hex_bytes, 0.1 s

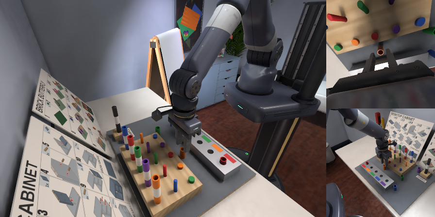R 54 397 413, 0 100 0, -51 0 86, 33. Base. Camera 471, -2 52 85, 100 3 0

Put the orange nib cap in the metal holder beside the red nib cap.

7FC7F684C800800800B44800800800
